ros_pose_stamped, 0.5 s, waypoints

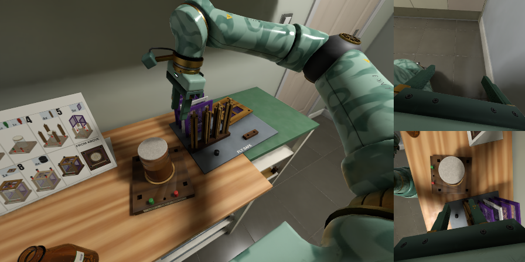R 487 -149 1091, 7 20 -98, 99 8 9, 43. L -97 336 468, -71 -1 -71, 12 98 -13, 110. Base. Head -27 44. Camera 150 -36 1350, 64 -32 -70, -45 -89 0
right_pose: {position: {x: 0.4872, y: -0.1487, z: 1.0910}, orientation: {x: -0.670, y: -0.734, z: -0.101, w: 0.041}}
right_gripper: {position: 0.0434}
left_pose: {position: {x: -0.0970, y: 0.3362, z: 0.4678}, orientation: {x: -0.080, y: -0.920, z: 0.037, w: 0.382}}
left_gripper: {position: 0.1100}
base: {forward: 0.0000, left: 0.0000, turn_left: 0.000}
head: {pan: -0.465, tilt: 0.773}

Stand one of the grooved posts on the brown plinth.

right_pose: {position: {x: 0.5234, y: -0.1987, z: 1.0813}, orientation: {x: -0.787, y: -0.597, z: -0.136, w: 0.082}}
